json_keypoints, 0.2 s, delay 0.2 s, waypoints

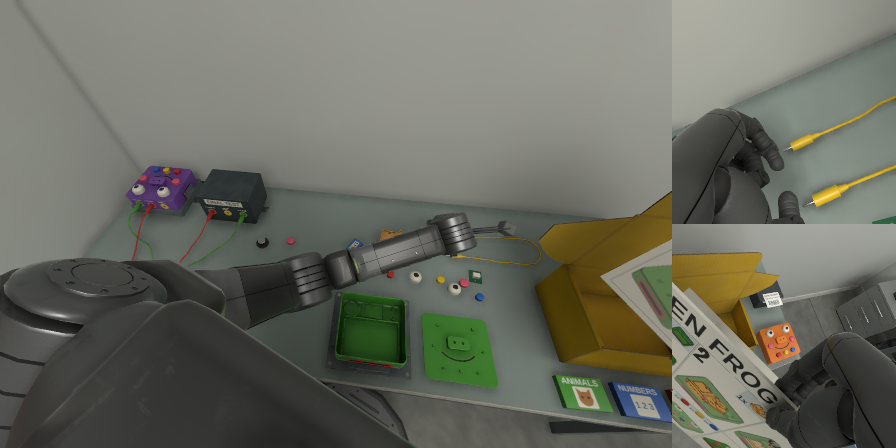R 320 -408 570, -20 12 -97, 84 -49 -23, 0, tips 16 40 124, 22 53 125, 5 51 124, -12 49 122, -27 51 108. L 564 -25 52, 12 -26 -96, -91 -42 0, 11, tips 18 -29 106, 18 -65 108, 7 -44 74, -10 -40 66, -21 -39 60. Base. Head 30 52. Camera 57 34 664, 53 31 -79, 50 -87 0
{"right": {"points": [343.6, -421.9, 687.0, 311.7, -403.1, 572.4, 328.5, -412.9, 567.9], "thumb": [16.5, 40.4, 124.0], "index": [21.9, 53.1, 125.3], "middle": [5.3, 51.0, 123.8], "ring": [-12.2, 48.8, 121.5], "little": [-27.5, 50.9, 108.4]}, "left": {"points": [549.3, 6.5, 166.9, 550.2, -31.4, 52.0, 577.9, -18.5, 52.0], "thumb": [17.5, -28.8, 106.1], "index": [17.6, -65.0, 107.8], "middle": [6.6, -43.6, 73.7], "ring": [-10.0, -40.2, 65.8], "little": [-21.0, -38.8, 59.9]}, "base": [0.0, 0.0, 0.000], "head": [0.524, 0.907]}

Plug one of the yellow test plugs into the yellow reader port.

{"right": {"points": [344.2, -421.4, 688.0, 311.5, -402.7, 573.6, 328.4, -412.4, 568.9], "thumb": [15.5, 70.1, 108.9], "index": [18.8, 31.2, 114.2], "middle": [5.1, 41.3, 118.2], "ring": [-11.8, 46.4, 120.4]}, "left": {"points": [564.4, -6.9, 156.8, 564.3, -46.7, 42.6, 592.7, -35.2, 42.6], "thumb": [17.4, -29.1, 106.4], "index": [17.4, -64.1, 107.6], "middle": [6.6, -43.6, 73.8], "ring": [-10.1, -40.1, 65.7], "little": [-20.7, -38.8, 59.9]}, "base": [0.0, 0.0, -0.001], "head": [0.525, 0.907]}
